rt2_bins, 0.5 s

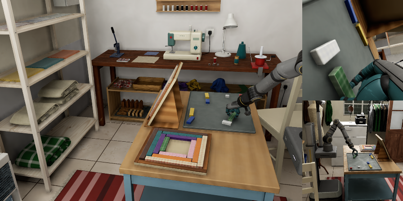R 404 -196 22, -12 -39 -91, 94 -34 2, 9, tips 13 23 104, 13 54 105, 6 37 58. Base. Camera 539 1178 702, 21 -89 -40, -98 -21 -3

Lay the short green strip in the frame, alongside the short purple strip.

0 150 155 159 128 136 177 255 128 128 128 128 128 128 128 128 126 128 128 128
